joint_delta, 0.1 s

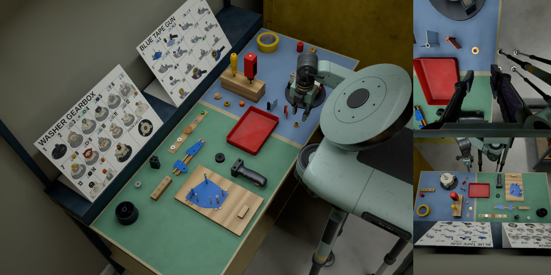R joints 117 99 -48 129 -53 115 114, 394 -223 135, 0 0 -100, -100 0 0, 34. Torso joints 571. Base. Camera 39 728 1343, 40 -45 -80, -82 -56 -10

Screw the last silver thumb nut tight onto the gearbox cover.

R497536488507517461460506 B500500500
